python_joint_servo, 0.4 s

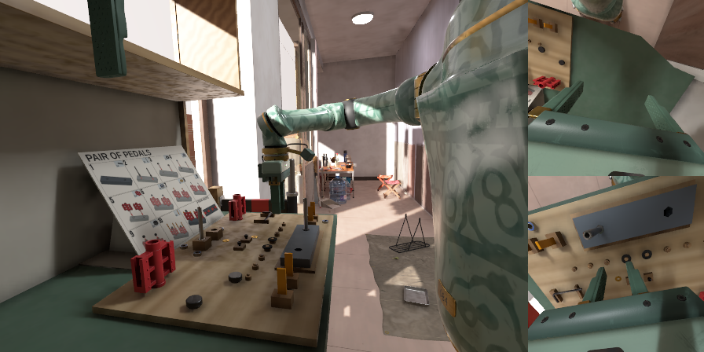R joints 99 65 -94 118 119 -103 88, 438 -298 902, 0 0 -100, 3 100 0, 36. L joints 137 51 -99 101 163 -131 99, 460 268 1141, 0 0 -100, 0 100 0, 110. Torso joints 266. Base. Camera 299 397 1078, 24 -96 -13, -97 -24 -5
right.servo_j([1.726, 1.132, -1.646, 2.066, 2.073, -1.799, 1.534])
right.gripper.move(0.036)
left.servo_j([2.384, 0.895, -1.736, 1.764, 2.851, -2.286, 1.725])
left.gripper.move(0.110)
torso.move(0.266)
base.move(0.000, 0.000, 0.000)

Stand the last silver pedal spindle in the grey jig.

right.servo_j([1.807, 0.866, -1.645, 1.714, 2.184, -1.848, 1.465])
left.servo_j([2.387, 0.895, -1.737, 1.763, 2.855, -2.288, 1.725])
